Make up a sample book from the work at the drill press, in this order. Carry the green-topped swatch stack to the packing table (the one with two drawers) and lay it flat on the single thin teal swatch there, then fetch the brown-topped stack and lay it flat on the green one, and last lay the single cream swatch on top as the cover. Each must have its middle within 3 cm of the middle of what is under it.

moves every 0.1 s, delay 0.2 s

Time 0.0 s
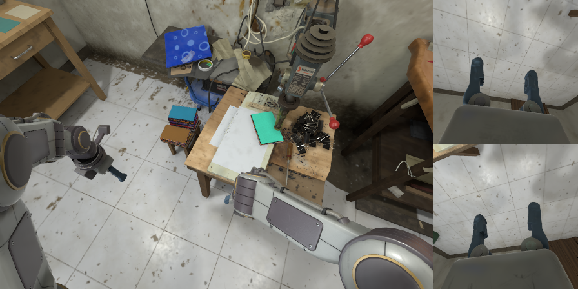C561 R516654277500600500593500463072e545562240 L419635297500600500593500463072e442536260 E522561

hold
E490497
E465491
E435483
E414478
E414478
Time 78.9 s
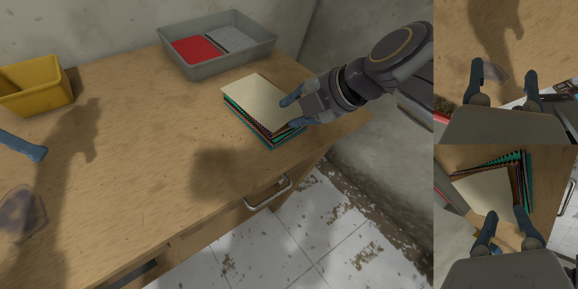C555 R534570313464584541544554428028e572536233 L421561286504599515597500475072e432529215 E497554

R517487470515500510500e558518468
R517485469517500510500e558527471
R517483469518499510500e555535475
R517484470517500510500e549539479
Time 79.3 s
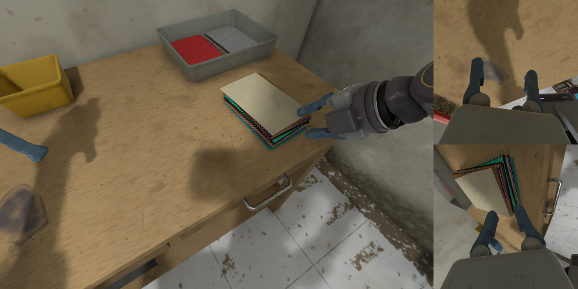C555 R539567305459577549539564434028e587539224 L421561286504599515597500475072e432529215 E497554

R517485473515500509500e540539483
R514488478512500508500e530534487
R511490483509500506500e521528491
R507493489506500504500
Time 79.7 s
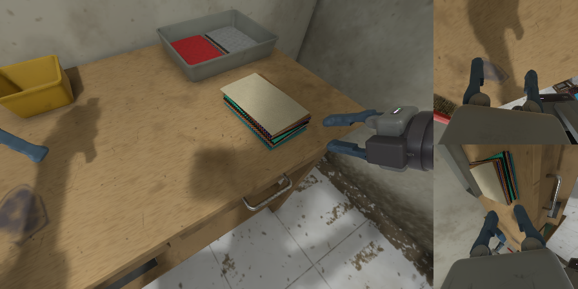C555 R545561294450559564531581449028e606554215 L421561286504599515597500475072e432529215 E497554

R504496494
hold
hold
hold
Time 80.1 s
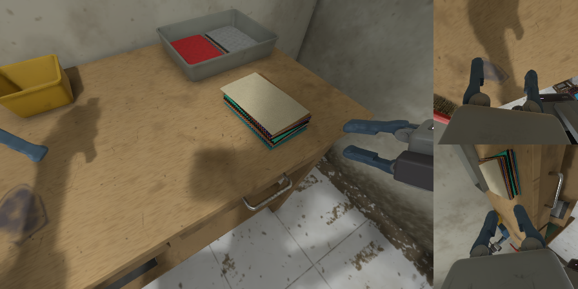C555 R548559290448552568527585455028e610558214 L421561286504599515597500475072e432529215 E497554

hold
hold
hold
hold
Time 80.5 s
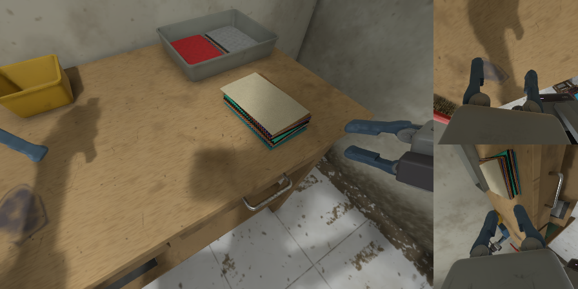C555 R548559290448552568527585455028e610558214 L421561286504599515597500475072e432529215 E497554

hold
hold
hold
hold
